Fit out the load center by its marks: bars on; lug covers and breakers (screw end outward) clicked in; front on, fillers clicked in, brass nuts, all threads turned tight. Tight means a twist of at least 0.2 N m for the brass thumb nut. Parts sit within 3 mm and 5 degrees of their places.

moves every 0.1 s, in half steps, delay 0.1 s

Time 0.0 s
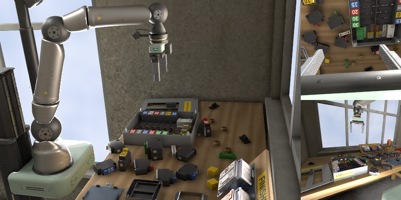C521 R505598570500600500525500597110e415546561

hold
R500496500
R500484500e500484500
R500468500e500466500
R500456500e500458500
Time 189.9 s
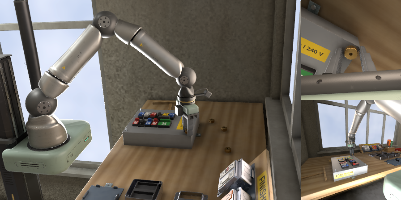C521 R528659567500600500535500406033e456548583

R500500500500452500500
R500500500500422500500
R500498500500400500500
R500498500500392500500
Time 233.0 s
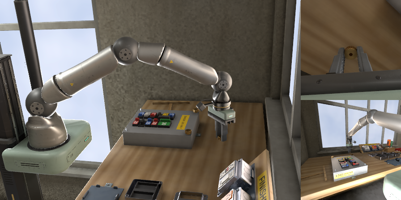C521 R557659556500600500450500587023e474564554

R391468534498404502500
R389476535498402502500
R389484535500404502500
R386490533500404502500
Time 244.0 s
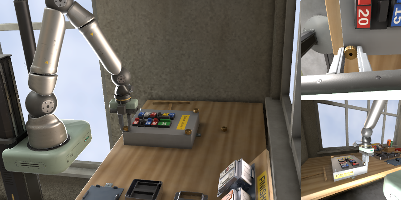C521 R465658584500600500595500469023e418523576

R500500502500588500500
R500500502500562500510
R500500502500532500500
R500500500500510500500
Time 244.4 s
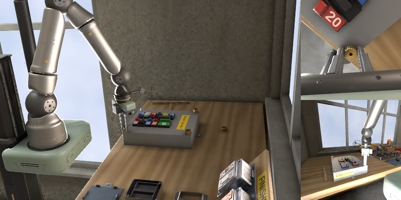C521 R465658584500600500556500417033e417523579

hold
R500500500500496500500
R500500500500476500500
R500500500500450500500
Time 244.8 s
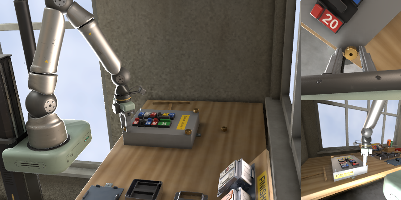C521 R465658584500600500552500415033e417523580

R500500500500422500500
R500500500500400500500
R500500500500392500500
R500500500500390500500
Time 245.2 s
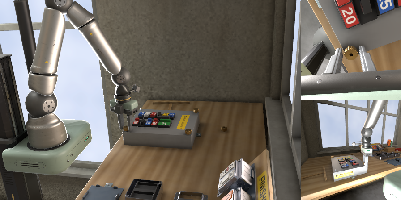C521 R465658584500600500590500456033e418523576

R500500500500388500500
R500500500500388500500
R500500500500388500500
R500500500500390500500
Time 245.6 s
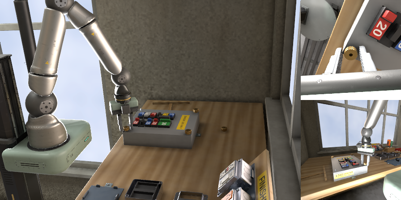C521 R465659584500600500596500529033e419523572

R500500500500390500500
R500500500500388500500
R500500500500390500500
R500500498500390500500
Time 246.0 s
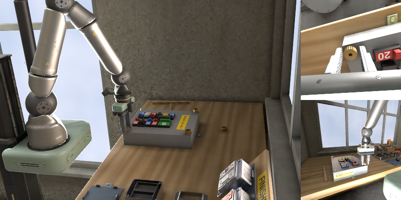C521 R465658584500600500530500595033e421522569

R500500498500388500500
R500500500500388500500
R500502500500390500500
R500500500500390500500
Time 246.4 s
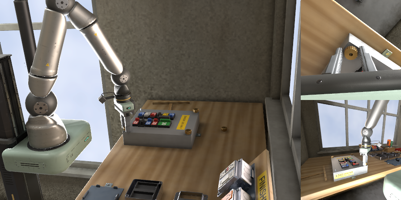C521 R465658584500600500457500590033e422522565

R500500500500388500500
R500500500500390498500
R500500500500390498500
R500500500500394500500
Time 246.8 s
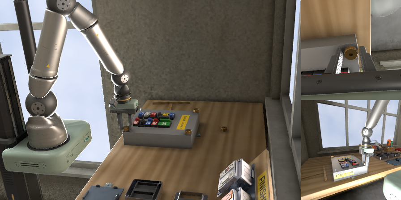C521 R465659584500600500404500527033e423523561

R500500500500412500500
R500500502500438500467
R500500500500468500500
R500500500500490500500
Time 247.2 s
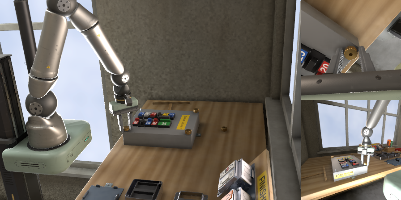C521 R465659584500600500412500452024e425523557

hold
hold
hold
R500500500500524500500
R500500500500552500500
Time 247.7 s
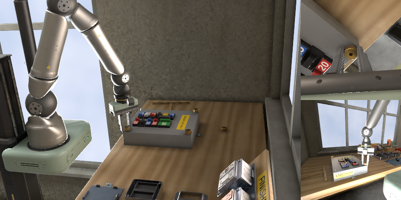C521 R465659584500600500415500448023e425523557

R500500500500580500500
R500500500500600500500
R500500500500608500500
R500500500500612500500
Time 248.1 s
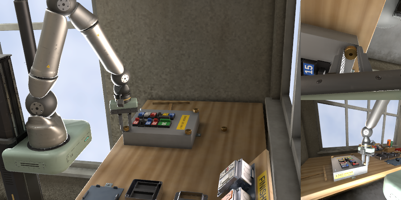C521 R465659584500600500400500503023e424523560

R500500500500612500500
R500500500500610500500
R500500500500610500500
R500500500500612500500
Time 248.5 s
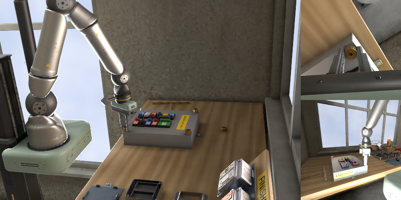C521 R465659584500600500437500577023e422522564

R500500500500612500500
R500500500500612500500
R500500500500610500500
R500500500500610500500
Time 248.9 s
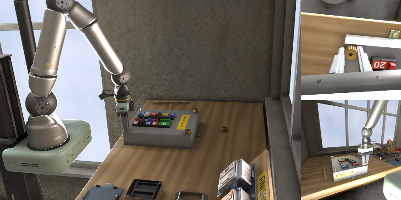C521 R465659584500600500507500600023e421522568

R500500500500612500500
R500500500500612500500
R500500502500610500500
R500500502500610500500
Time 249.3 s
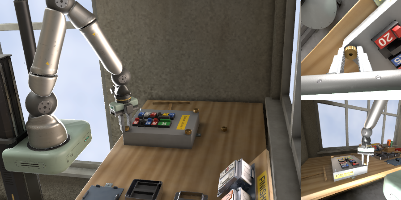C521 R465659584500600500586500551023e420523571

R500500502500612500500
R500500502500612500500e491502524
R500502502500610500500
R500502502500606500500
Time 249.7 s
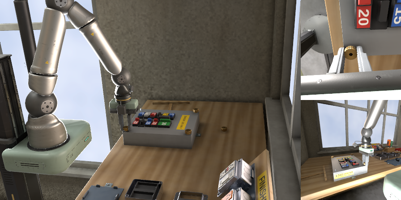C521 R465659584500600500598500479023e418523576

R500500502500588500500
R500500502500562498510
R500500502500534498500
hold
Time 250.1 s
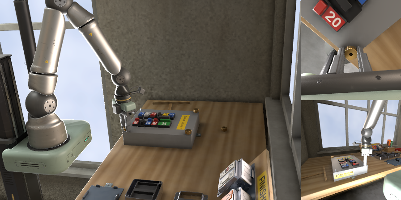C521 R465659584500600500556500417028e417523579

hold
R500500498500494500500
R500500500500476500500
R500500500500452500500
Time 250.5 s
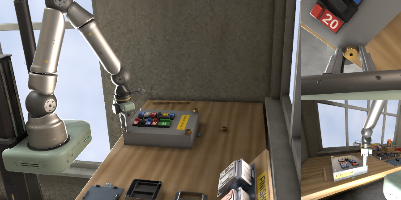C521 R465659584500600500553500415033e417523580

R500500500500422500500
R500500500500400500500
R502500500500390500500
R502500500500388500500
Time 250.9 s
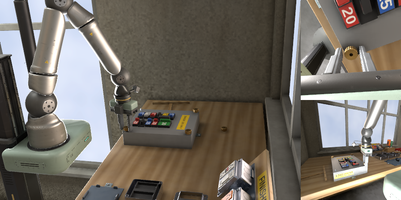C521 R465659584500600500590500456033e418523576

R500500500500388500500
R498500500500390500500
R500500500498390500500
R500500500498390500500
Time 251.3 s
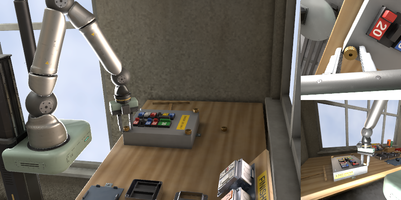C521 R465659584500600500592500539033e419523572

R500500500500388500500
R500500498500388500500
R500500498500390500500
R500500500500390500500
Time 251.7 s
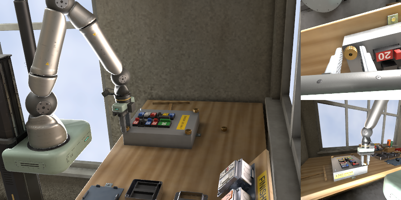C521 R465659584501600500531500595033e421522568

R500500500500390500500
R500500500498388500500
R500500500498388500500
R500500502500390500500
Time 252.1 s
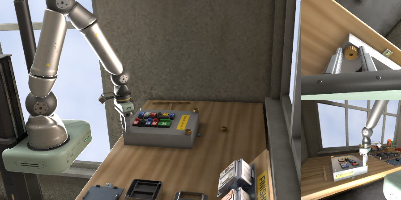C521 R465659584501600500448500585033e422522565

R500500500500390500500
R500500500500388500500
R500500500500388500500
R500500500500394500500
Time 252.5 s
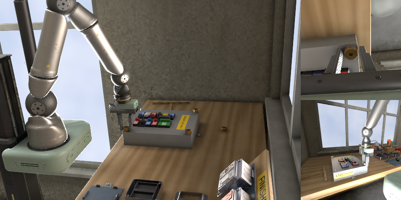C521 R465659584500600500401500517033e424523561

R500500500500414500500
R500502500500438500467
R500502500500468500500
R500500500500490500500
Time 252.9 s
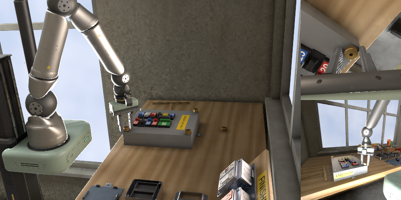C521 R465659584500600500412500452024e425523557

hold
hold
hold
R500500500500524500500
R500500500500550500500
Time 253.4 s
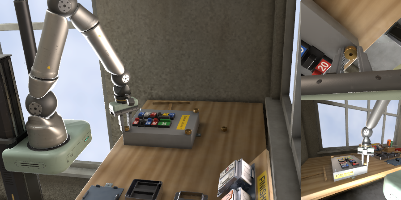C521 R465659584500600500415500448023e425523557

R500500500500576500500
R500500500500598500500
R500500500500608500500
R500500500500608500500
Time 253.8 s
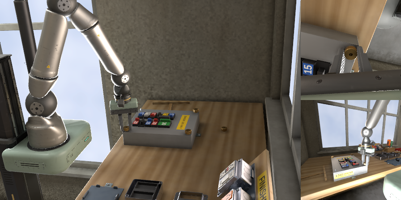C521 R465659584500600500400500501023e424523560

R500500500500608500500
R500500500500608500500
R500500500500608500500
R500500500500608500500
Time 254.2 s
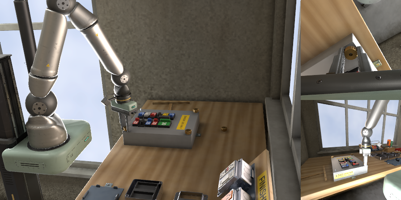C521 R465659584500600500434500575023e423523564

R500500500500608500500
R500500500500608500500
R500500500500608500500
R500500500500610500500
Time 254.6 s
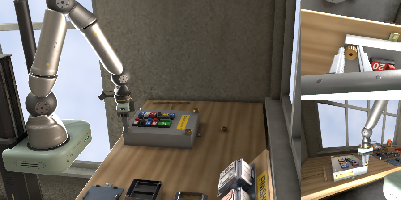C521 R465659584500600500511500599023e421523567

R500500500500610500500
R500500500500608500500
R500500500500608500500
R500500502500608500500e493502524
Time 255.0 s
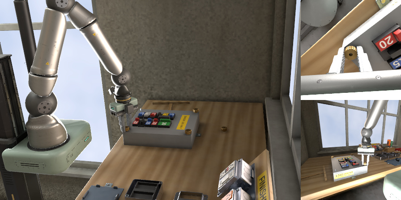C521 R465659584500600500582500558023e420523571

R500500502500608500500
R500500502500604500500
R500500502500586500500
R500500500500564500500
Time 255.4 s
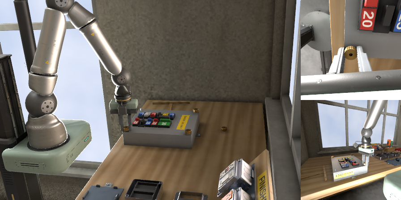C521 R465659584500600500598500481023e419523576

R500500500500536500500
R500500500500514500500
R500500500500506500500
hold
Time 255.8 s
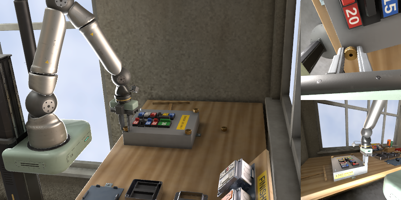C521 R465659584500600500589500454024e418523577

R500500500500504500512
hold
hold
hold
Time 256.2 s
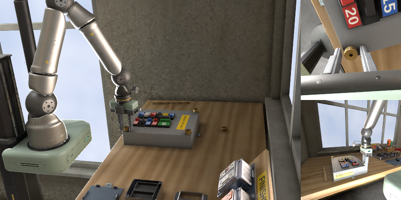C521 R465659584500600500588500453036e418523577

R500496500
R502472500500496500500
R513448501500488500503
R544444507500462500500
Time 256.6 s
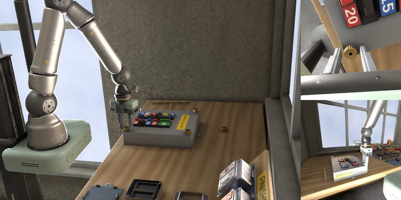C521 R465656584500600500589500454036e416522575

R581454513500434500500
R606472516500416500500
R614486518500406500500
R619498519500402500500
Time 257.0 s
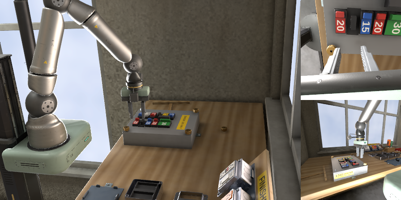C521 R481646586500600500600500497039e419523575

R619506519500402500500
R618512517500402500500
R618516517502402500500
R619518519502400500500
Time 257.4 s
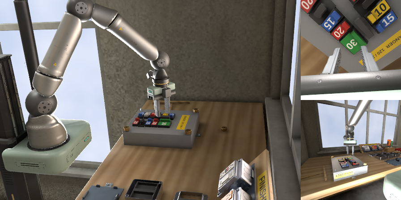C521 R507647590499600499575501566039e438532578

R619520519502400498500
R619526519502402498500
R618528517500402498500
R619532519500402498500
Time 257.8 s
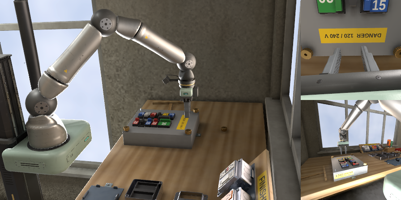C521 R531651594499600500518500598039e459547575

R615536520502404498500
R601538515502416498500
R587536512500430498500
R568534512500444498500
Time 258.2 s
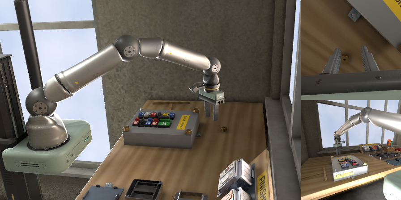C521 R559659598499600500441499581039e476573573

R550538512500460498500
R528528508500476498500
R511512504500490498500
hold
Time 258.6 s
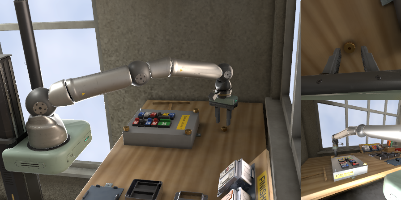C521 R570667600500600500419500558039e483597576

hold
R502500500500500500500
R500504500
R500520502
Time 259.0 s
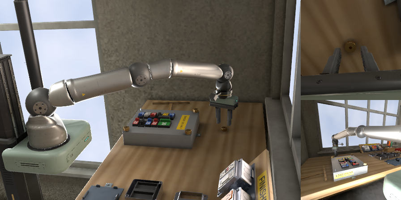C521 R570667600500600500418500557039e483597576

R502532500500498500500
R504534499
R502526500
R500514500
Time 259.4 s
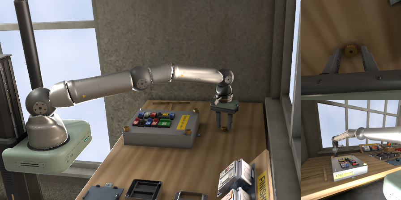C521 R571672600500600500417500556039e484602577

hold
hold
R500500500500500500461
hold
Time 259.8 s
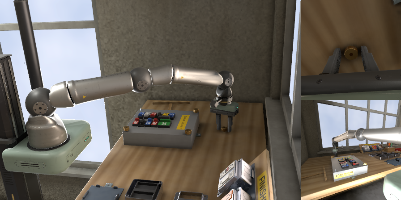C521 R571674600500600500417500556039e484602577

hold
hold
hold
hold
R497468503500496500500
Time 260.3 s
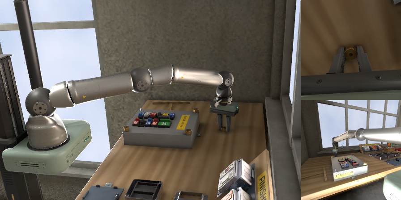C521 R571674600500600500417500556023e484602577

R489436506500490500500
R468426513500474500500
R447434520500456502500
R426438528500440502500
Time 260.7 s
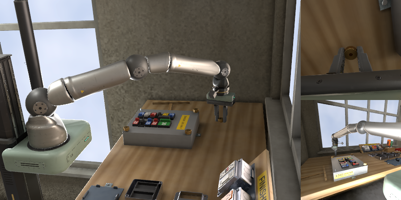C521 R566662602500600500410500543023e482589576

R406448539500422500500
R389460547500408500500
R383472546500402502500
R383484546498400502500
